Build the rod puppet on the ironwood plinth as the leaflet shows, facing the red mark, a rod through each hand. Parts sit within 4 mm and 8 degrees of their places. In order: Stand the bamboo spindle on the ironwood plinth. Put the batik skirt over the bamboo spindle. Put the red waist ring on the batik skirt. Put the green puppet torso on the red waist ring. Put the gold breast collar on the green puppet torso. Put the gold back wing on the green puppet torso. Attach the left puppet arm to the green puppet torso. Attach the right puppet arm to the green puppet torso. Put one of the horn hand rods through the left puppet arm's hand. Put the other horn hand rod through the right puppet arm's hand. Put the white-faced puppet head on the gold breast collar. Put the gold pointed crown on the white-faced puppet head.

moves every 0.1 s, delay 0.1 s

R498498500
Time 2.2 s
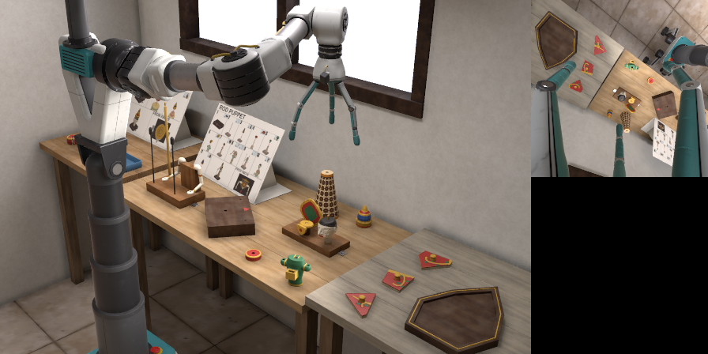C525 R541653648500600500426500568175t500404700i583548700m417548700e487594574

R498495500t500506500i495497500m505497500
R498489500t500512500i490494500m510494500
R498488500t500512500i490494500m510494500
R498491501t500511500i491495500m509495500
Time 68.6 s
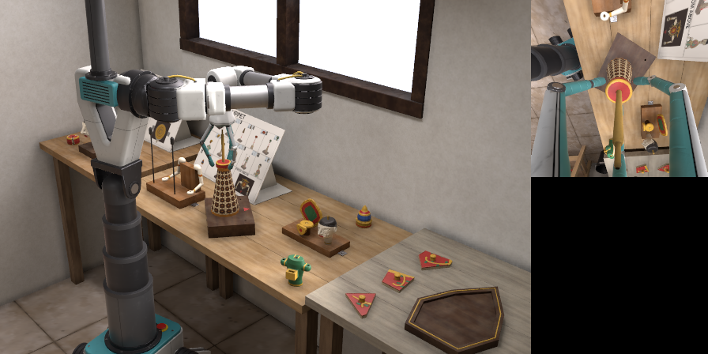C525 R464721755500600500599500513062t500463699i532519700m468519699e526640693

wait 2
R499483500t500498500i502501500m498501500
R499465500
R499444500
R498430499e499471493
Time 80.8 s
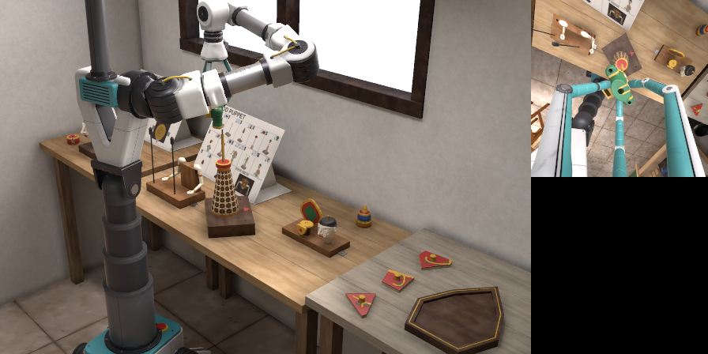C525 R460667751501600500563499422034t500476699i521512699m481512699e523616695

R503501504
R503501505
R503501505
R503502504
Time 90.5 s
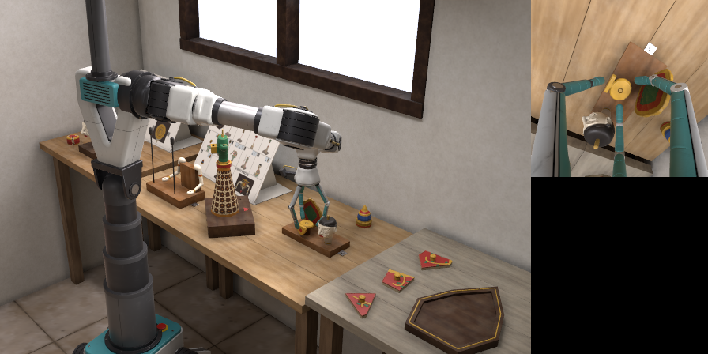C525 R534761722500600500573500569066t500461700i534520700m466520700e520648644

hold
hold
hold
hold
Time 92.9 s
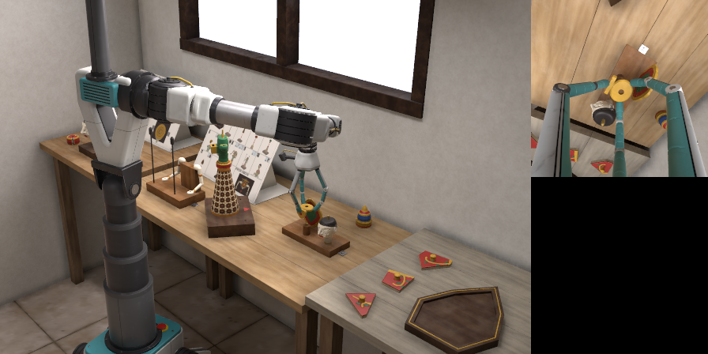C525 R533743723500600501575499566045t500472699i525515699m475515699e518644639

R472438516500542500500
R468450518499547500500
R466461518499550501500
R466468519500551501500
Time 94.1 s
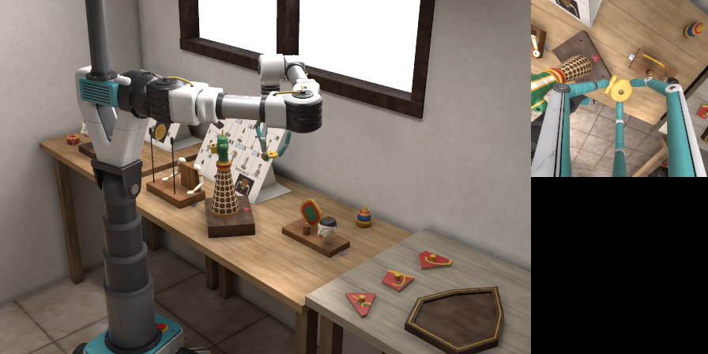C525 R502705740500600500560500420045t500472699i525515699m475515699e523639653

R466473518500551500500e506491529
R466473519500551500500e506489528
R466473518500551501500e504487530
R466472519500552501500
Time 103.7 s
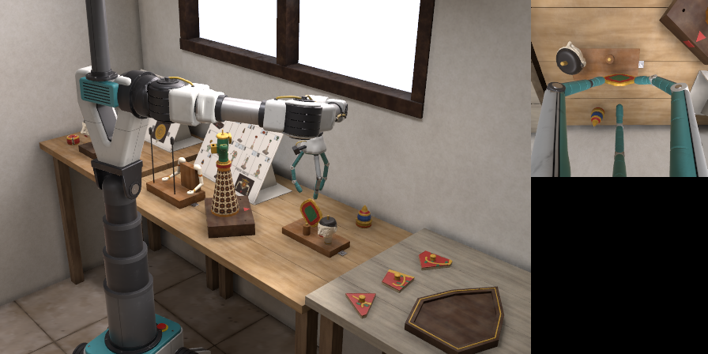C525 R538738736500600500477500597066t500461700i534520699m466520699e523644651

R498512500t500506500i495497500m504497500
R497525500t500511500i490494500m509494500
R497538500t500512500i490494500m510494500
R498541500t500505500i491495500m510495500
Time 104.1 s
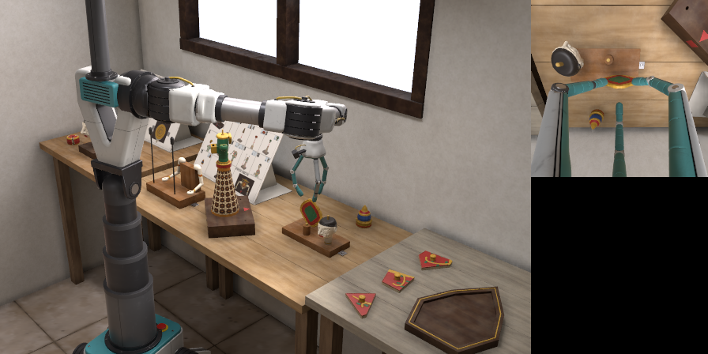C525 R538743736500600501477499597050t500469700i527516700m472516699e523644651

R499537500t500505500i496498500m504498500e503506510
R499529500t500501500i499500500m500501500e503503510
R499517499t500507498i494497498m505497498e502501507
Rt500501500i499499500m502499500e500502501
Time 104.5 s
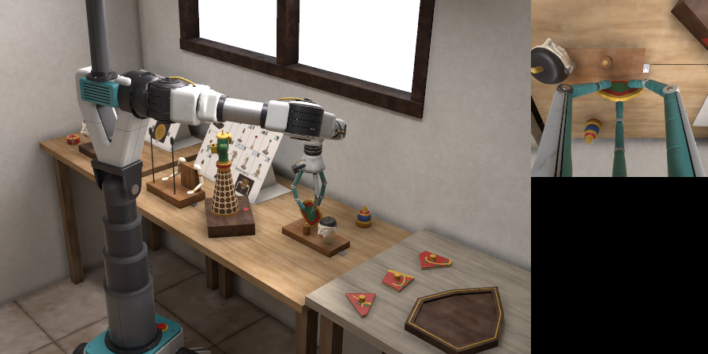C525 R538756736500600500477500597038t500475700i522513699m477513699e524646655

R498501499t500504499i495497499m505497499
Rt500508498i490494497m510494497
Rt500499501i501501501m499500501
Ri505503502
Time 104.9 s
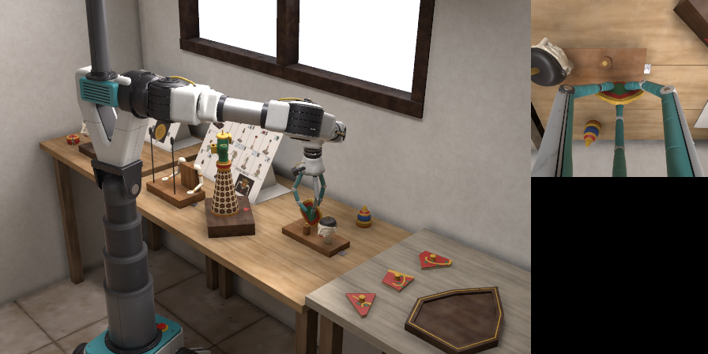C525 R538757736500600501477499597019t500483698i513508697m486508697e524647656

Rt500503501i496498501m504497501
Rt500505501i496497501m507496499
Rt500505501i495497501m507496499
Rt500506500i497498501m507496499
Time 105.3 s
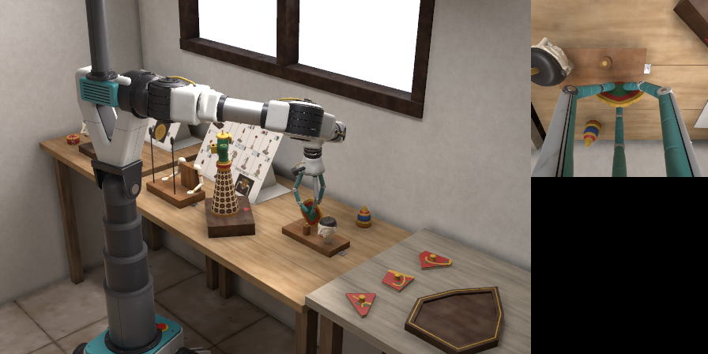C525 R538757736500600501477499597017t500483700i513507700m488507698e524647656

Ri496498500m507496499
Rm507496498
Rt500504499i496499498m509496497
Rt500506498i495499497m510495496
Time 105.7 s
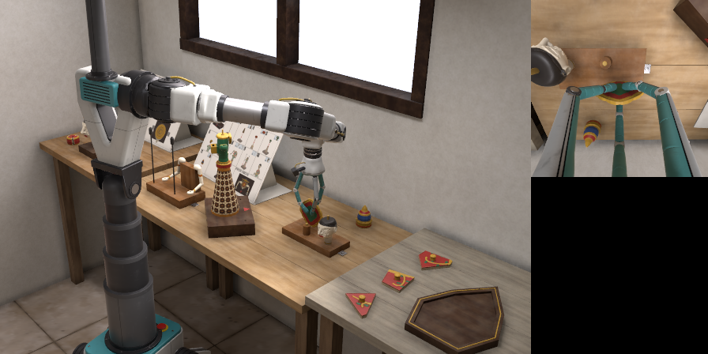C525 R538757736500600501477499597011t500487700i511506700m491505698e524647656

Rt500507498i494499497
Rt500507498i493500498m509494496
Ri493501499m509493496
Rt500505498i493502500m508492496
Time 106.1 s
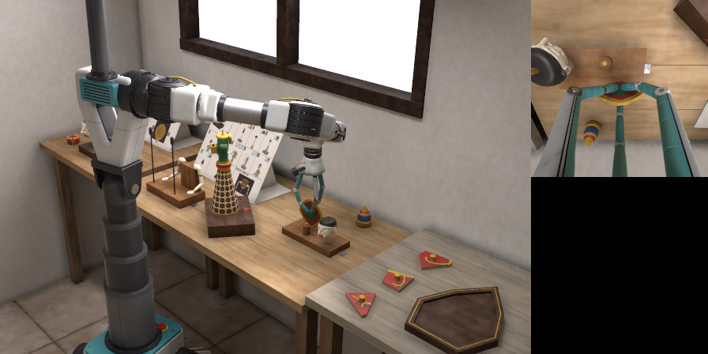C525 R538757736500600501477499597007t500491699i509504699m492506698e524647656

hold
hold
R499489500
R499480500
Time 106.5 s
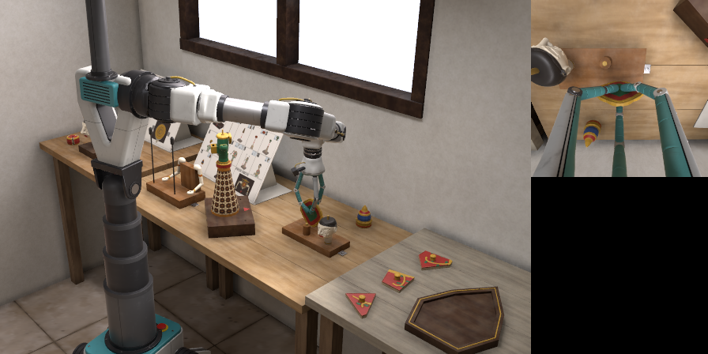C525 R538757736500600501477499597006t500492699i508504699m490505699e524647656

R499471500
R498469500
R498473500
R498479500
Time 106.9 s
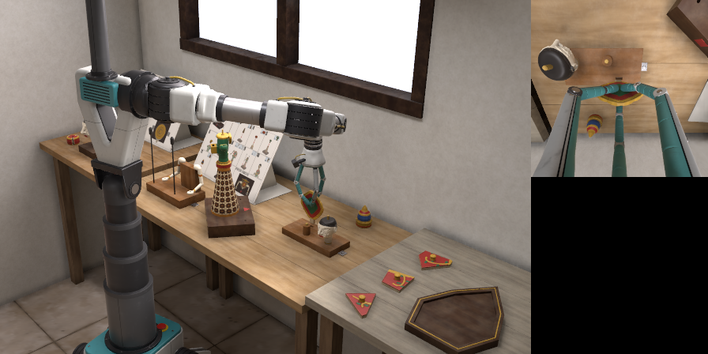C525 R538748736500600501477499597006t500492699i507505700m490505699e523645653

R499487500
hold
R499497499
hold
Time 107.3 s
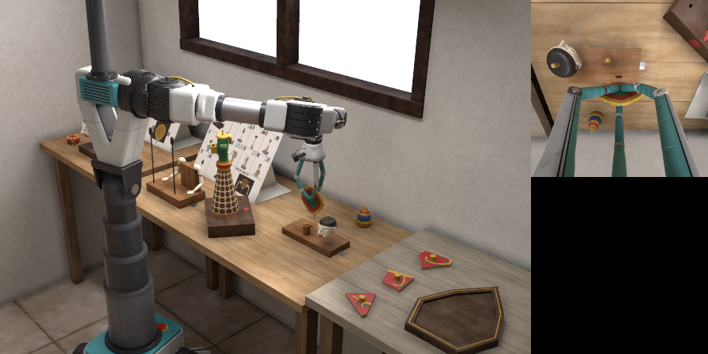C525 R538744736500600501477499597006t500492699i507505700m490505699e523644652

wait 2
R495483501500497500500
R490466502500492500500
R475449505500480500500
R460442508499467500500
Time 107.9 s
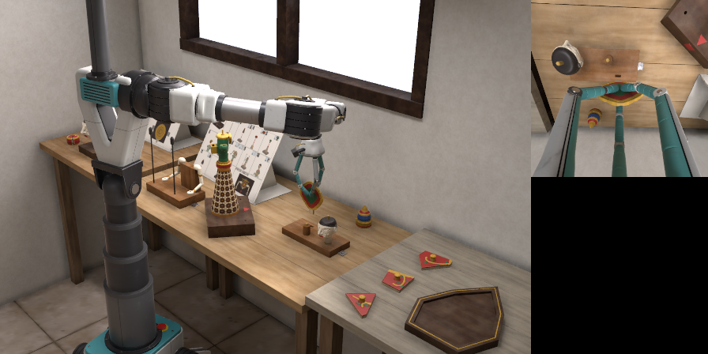C525 R536736737500600501468499595006t500492699i507505700m490505699e522643650

R448439511499457500500
R444439512498452500500
R442439512498450500500
R441440512498449500500
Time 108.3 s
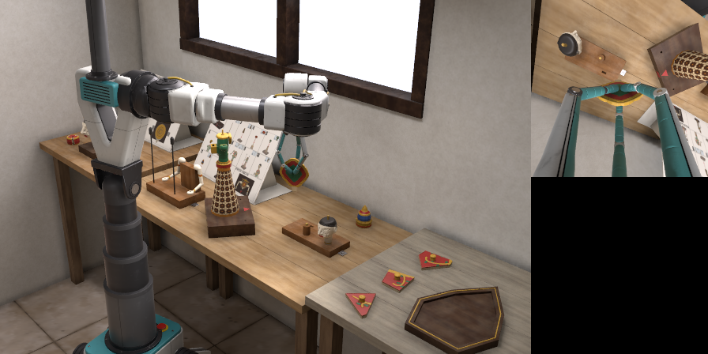C525 R521719740500600500430500572006t500492699i507505700m490505699e523641651

R441440512498449501500e505482521
R441440512498450501500e506477526
R442439511498450501500e506477530
R442440511498450501500e505476535
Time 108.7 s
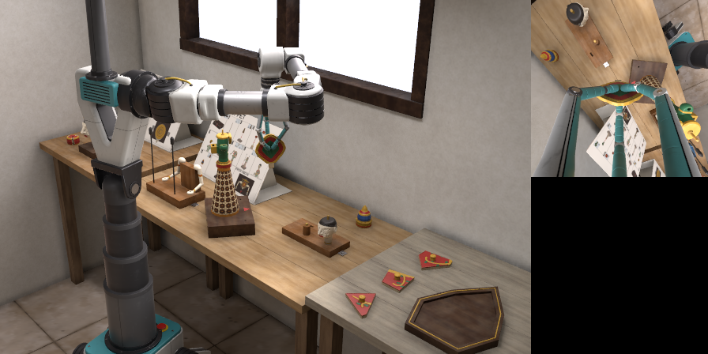C525 R501699743501600499402501521006t500492699i507505700m490505699e525635659

R441440512498450501500
R441440512498450501500
R441440512498450501500
R441440511498450502500
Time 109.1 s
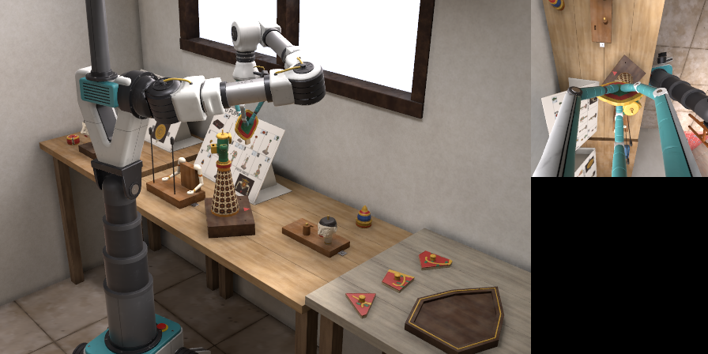C525 R480677748502600497410500457006t500492699i507505700m490505699e525623678

R441443512498450502500e491467551
R442452511498451502500e486464548
R449482510498457502500e488473536
R458515508499465502500e493492527
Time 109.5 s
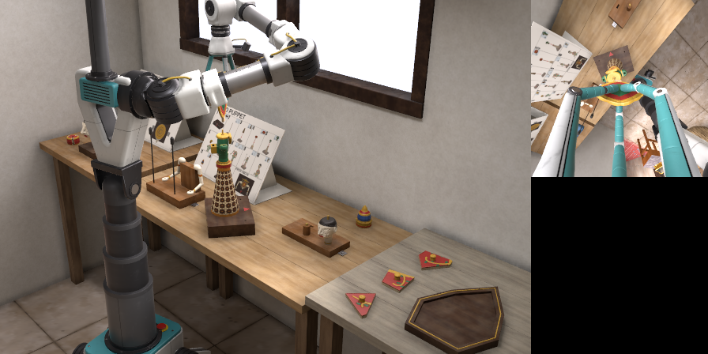C525 R463661751502600496442498419006t500492699i507505700m490505699e523614692

R474541504499478501500e501511515
R487551502500489501500e506522506
R495545499
R498534498
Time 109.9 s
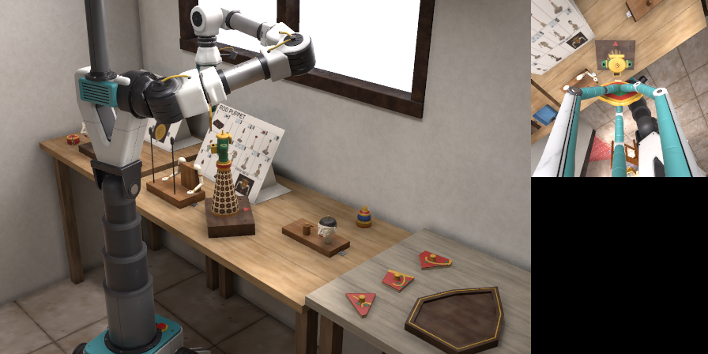C525 R455674753502600495464496407006t500492699i507505700m490505699e521613701

R498519499
R498509500
hold
hold
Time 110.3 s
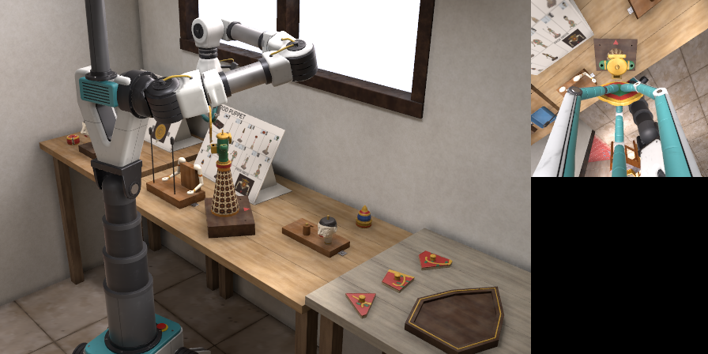C525 R455681752502600495464496407006t500492699i507505700m490505699e522618701

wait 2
R500500501
R501502501
R502503502499500500500
R503504502
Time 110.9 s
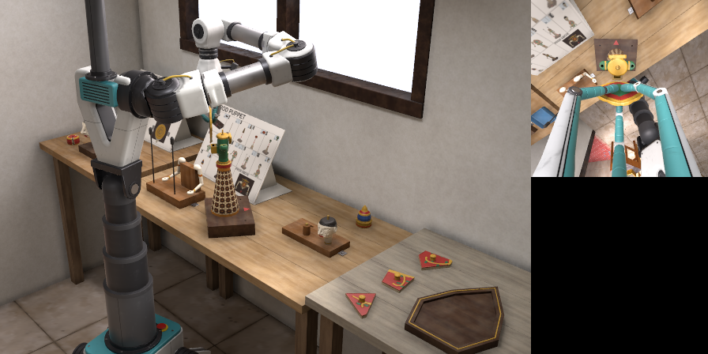C525 R455681753502600496464496407006t500492699i507505700m490505699e522618701

R502505502
R501505501500500500500
R500505500
R499504500
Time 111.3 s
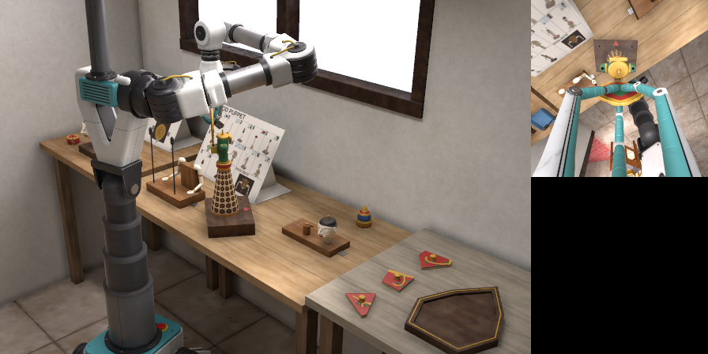C525 R456683753501600495464495407006t500492699i507505700m490505699e522619701

R498503500
R498502500
R498502500
R498503500
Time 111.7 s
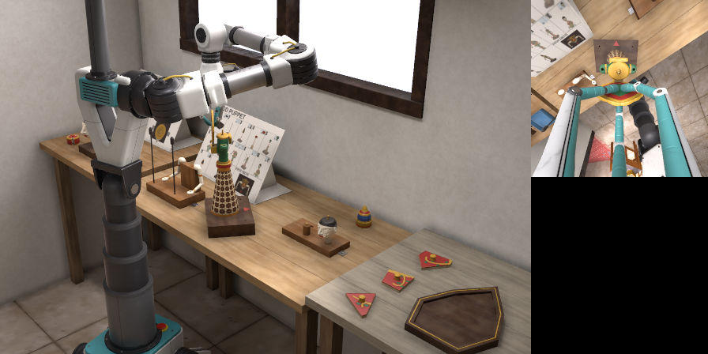C525 R457684753501600495464496407006t500492699i507505700m490505699e523620701

R499504500
R498505500
R498506500
R498506499
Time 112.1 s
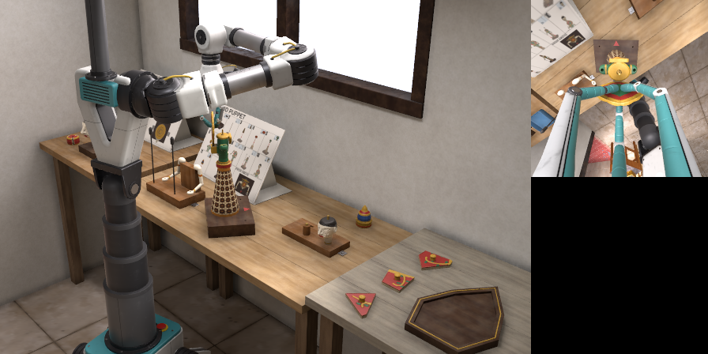C525 R457686753501600495464496407006t500492699i507505700m490505699e523621701

R498506500
R499506500
hold
R498502499
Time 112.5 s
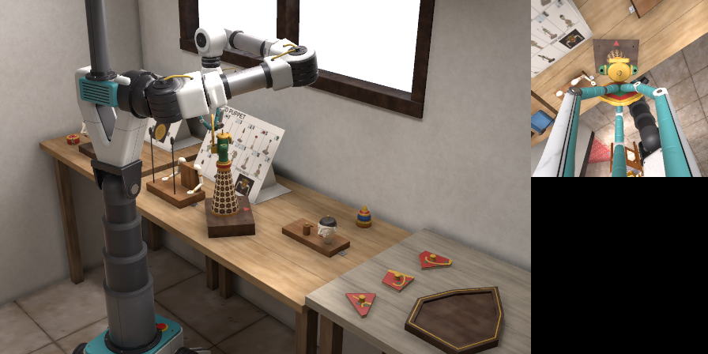C525 R457689754501600495464496407006t500492699i507505700m490505699e523622701

R498500499
hold
hold
Rt500498501i502501500m508495497
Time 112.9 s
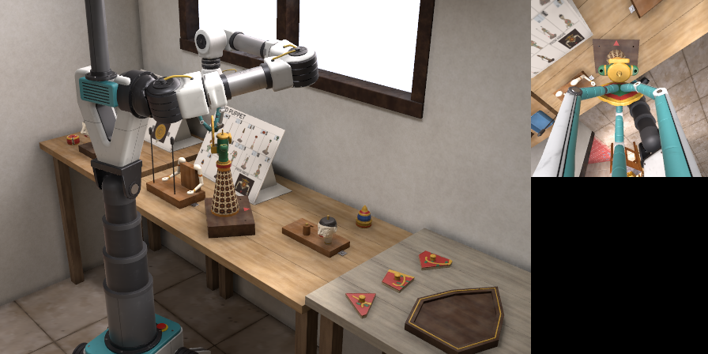C525 R457689753501600495464496407006t500492699i507505700m490505699e523622701

Rt500499500i501500500m503498499
Rm499500500
Rt500500499i500501500m498501500
Rt500499500i501502500m498501500
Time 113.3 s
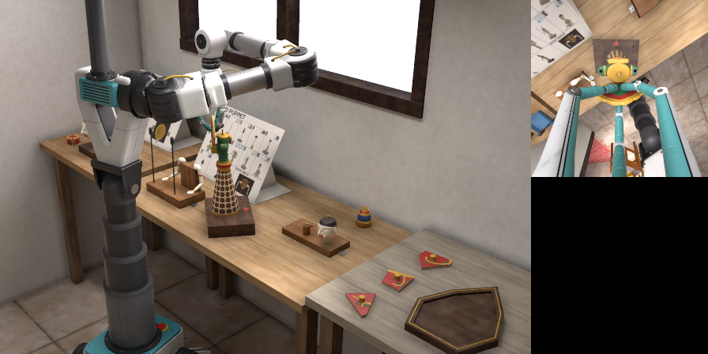C525 R457689753501600495464496407009t500490699i509504700m489506699e523622701

Rt500498500m499501500
Rm499501500
Rt500498500i502502500
Rm501500500
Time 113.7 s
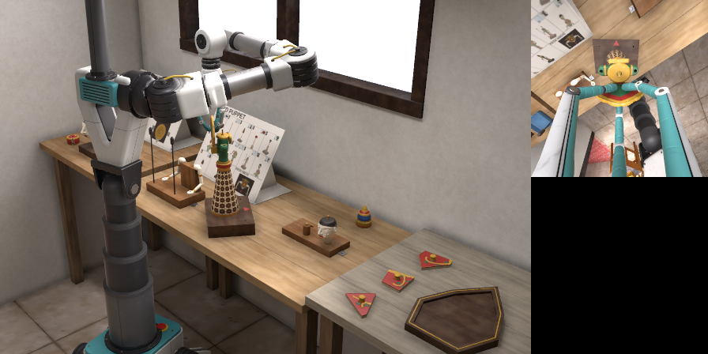C525 R457689753501600495464496407013t500488699i510506700m487507699e523622701

Rt500498501i502501500
hold
Rm500500501
hold
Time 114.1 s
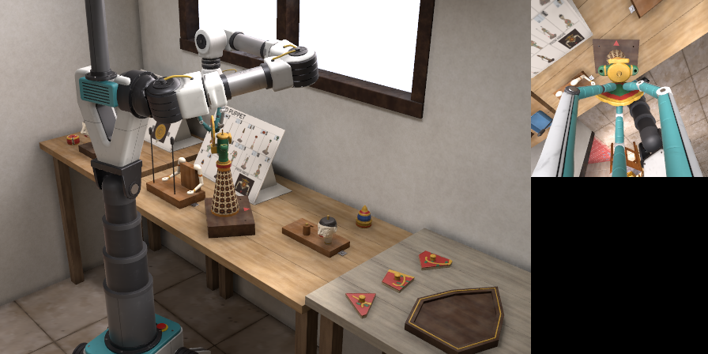C525 R457689753501600495464496407015t500486700i512507700m488507699e523622701

Rt500499500i501500500m499501501
R498487500t500493500i506503500m494503500
R498471500t500490500i509505500m491505500
R496450502500498500500e495477497
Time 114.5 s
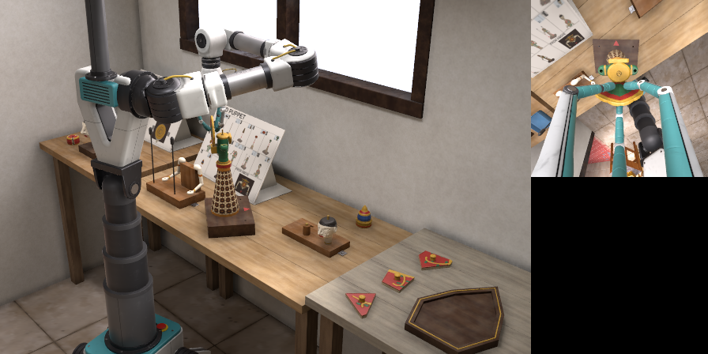C525 R457687753501600495464496407024t500481700i516509700m484509700e523622701

R493435505500495500500
R481443517501484501500
R467464532501470501500
R455495545501459502500
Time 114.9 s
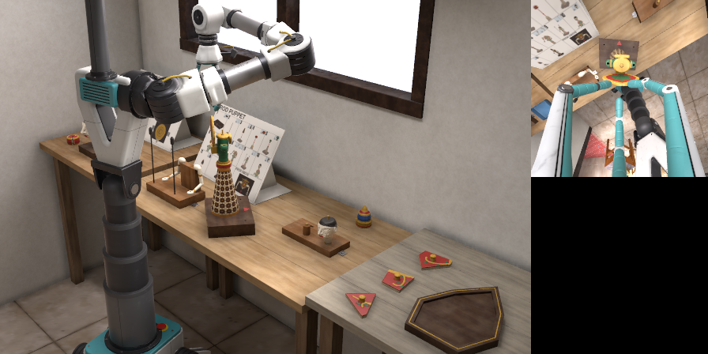C525 R454669756501600496474496404036t500476700i521512700m479512700e520613703

R450519551501454502500e477509566
R452539549502455502500e478519560
R457552542503460502500
R467564532503469501500
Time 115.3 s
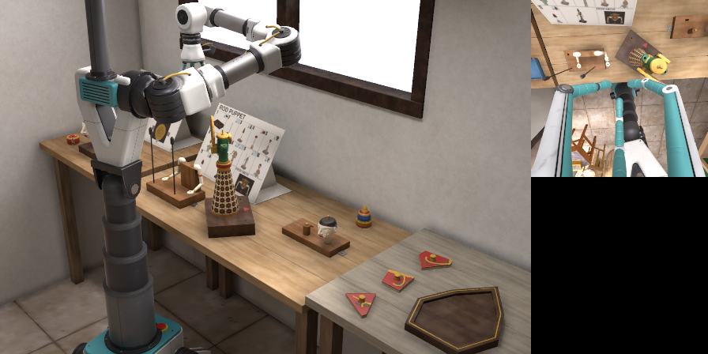C525 R438675773501600497524497403036t500476700i521512700m479512700e512614725

R477573521503479501500
R487579511502488501500
R494581504
R497581501e502544504
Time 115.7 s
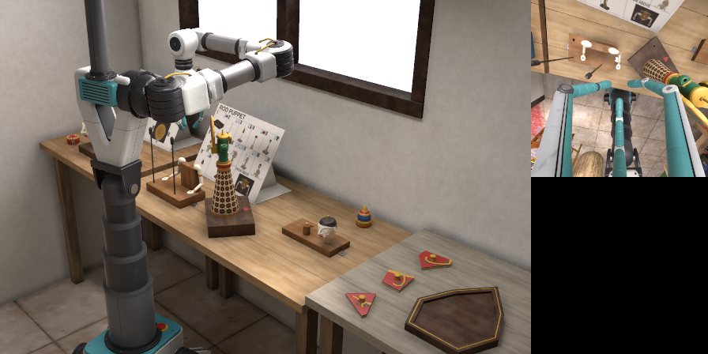C525 R431700780500600499547499412036t500476700i521512700m479512700e507626737

R498581499e503542501
R498575499
R499567499
R499552499
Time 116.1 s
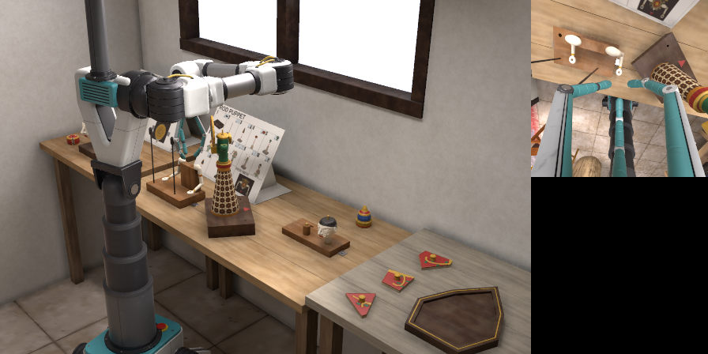C525 R430726780500600499548499412036t500476700i521512700m479512700e508641739

R499539499
R498524500
hold
hold
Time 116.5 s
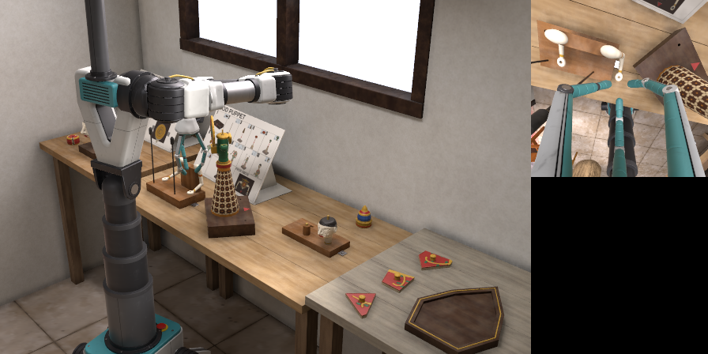C525 R430739780500600499548500412036t500476700i521512700m479512700e507649739

hold
R499499499
hold
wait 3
R498510501
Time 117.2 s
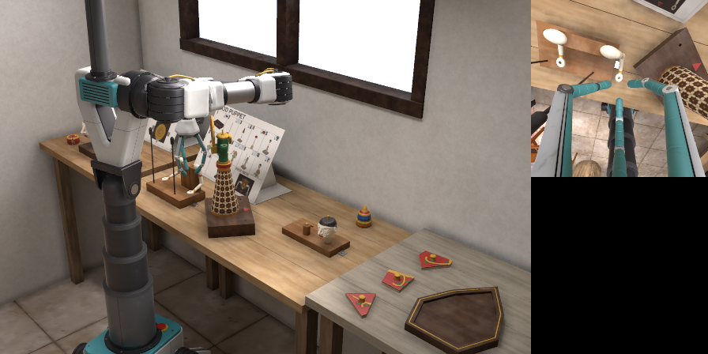C525 R430740780500600500548500412036t500476700i521512700m479512700e507650739

R497521501
R497532501
R498536500
R499537500
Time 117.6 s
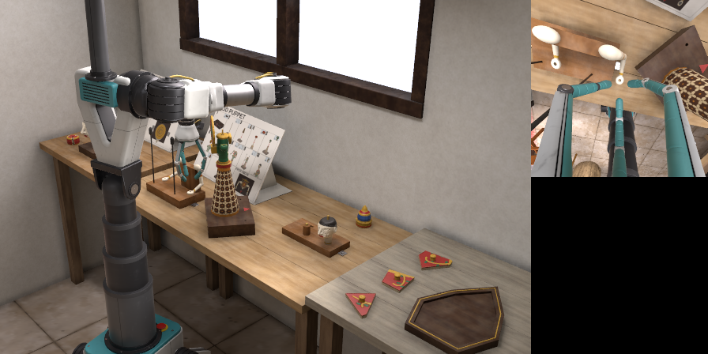C525 R430749781500600499548499412036t500476700i521512700m479512700e506655740

R499536499e496517500
R499530499
R499523500
hold
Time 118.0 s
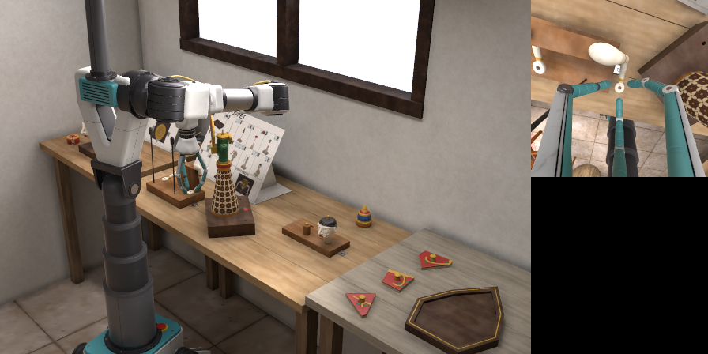C525 R430759780500600499548499412036t500476700i521512700m479512700e504659740

R499506500
hold
hold
hold
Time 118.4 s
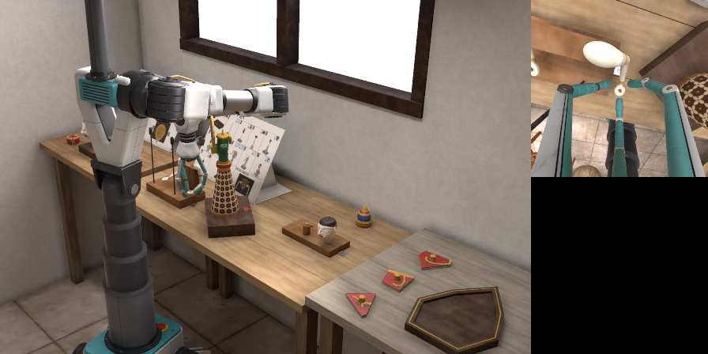C525 R430761780500600500548500412036t500476700i521512700m479512700e504661740

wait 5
Rt500506501i491495499m509495499
hold
Rt500507500i491495499m509495499
Rt500509499i491495498m509495498
Rt500509498i491495497m510495497
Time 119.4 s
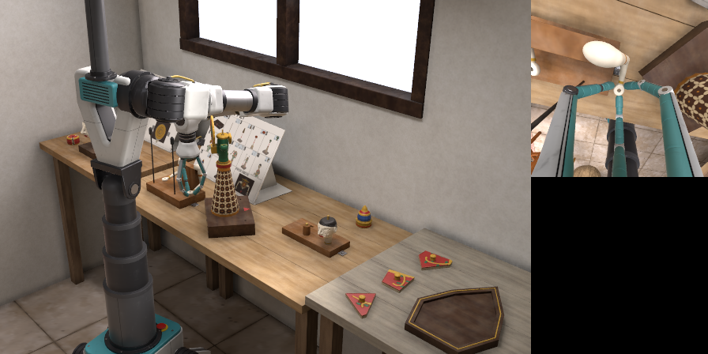C525 R430761780500600500548500412021t500483700i514508699m485508700e504661740

Rt500510498i491495497
hold
Ri491494497
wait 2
R499489499
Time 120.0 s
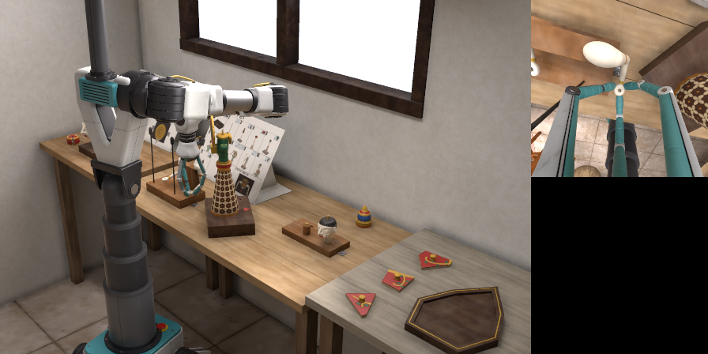C525 R430761780500600500548500412019t500485701i514508699m486508700e504661740

R499480499
R499471500
R499470500
R499474500
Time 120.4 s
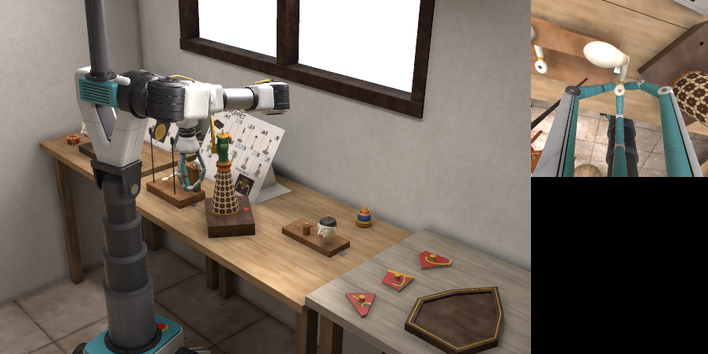C525 R430755780500600500548500412019t500485701i514508700m486508700e505658740

R499480500
R499488500
hold
hold
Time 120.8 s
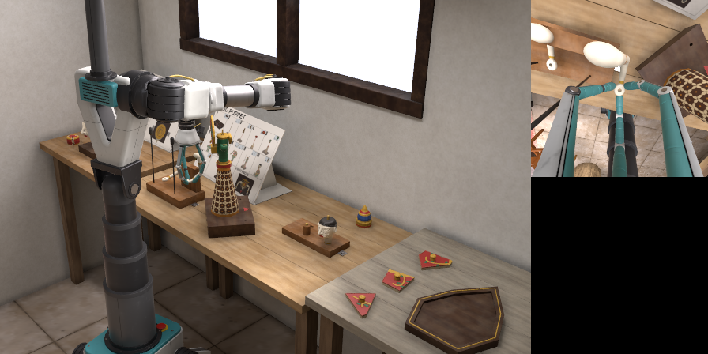C525 R430749780500600500548500412019t500485701i514508700m486508700e506655740

hold
R499483500
R499466500
R498445500500501499500
R498433499
